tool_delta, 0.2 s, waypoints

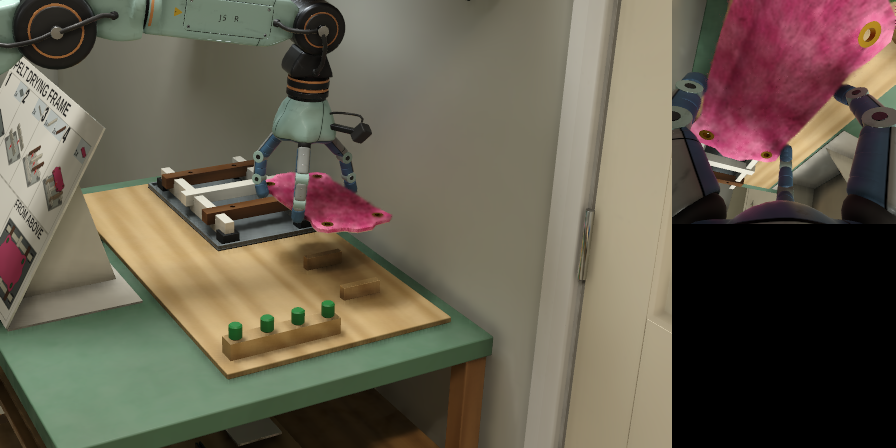R -37 602 1510, -6 100 -4, -84 -8 -54, 127, tips 0 -91 140, 57 36 147, -47 31 147. Base. Camera 732, 1 39 92, 100 -3 0

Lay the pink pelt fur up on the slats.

R500500500500500500485t500510504i499497500m503493500 B499525499
